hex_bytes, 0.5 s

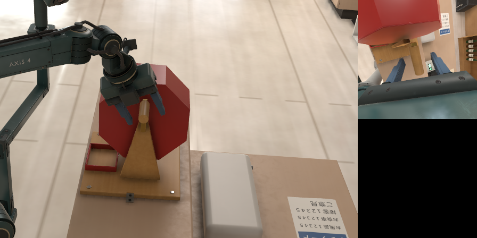R -16 691 1125, 39 88 27, 91 -41 0, 66. Camera 924, 5 53 85, 100 -9 0

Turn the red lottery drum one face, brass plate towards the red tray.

8087F887D800800800671
